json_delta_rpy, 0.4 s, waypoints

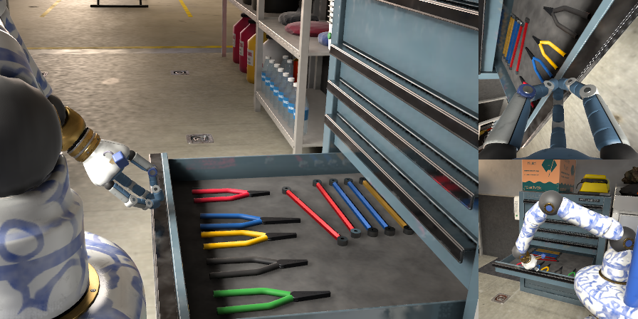R 553 67 101, 31 -67 -68, -28 62 -73, 0, tips 0 -7 147, 7 4 147, -7 4 147. Camera -369 -342 574, 90 24 -36, 27 -96 2

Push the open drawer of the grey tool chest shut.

{"arm": {"position": {"x": -33.1, "y": 30.1, "z": -25.3}, "rotation": {"roll": -1.8, "pitch": -0.8, "yaw": 0.3}, "thumb": {"thumb_x": 0.0, "thumb_y": 3.4, "thumb_z": -1.9}, "index": {"index_x": -5.3, "index_y": -3.5, "index_z": -2.7}, "middle": {"middle_x": 5.2, "middle_y": -3.4, "middle_z": -2.8}}}
